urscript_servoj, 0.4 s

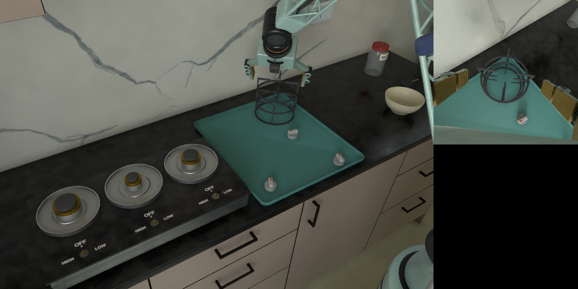R joints -5 25 112 -55 32 95, 829 -74 1031, 40 -40 -83, -71 -71 0, 176. Torso joints 21. Camera -103 714 1737, 66 -37 -65, -50 -87 -1
servoj([-0.0916, 0.4286, 1.9553, -0.9559, 0.5614, 1.6594])
rq_move(1)
set_torso([0.021])

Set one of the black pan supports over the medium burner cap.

servoj([-0.0648, 0.4827, 1.9512, -1.0330, 0.5186, 1.7247])
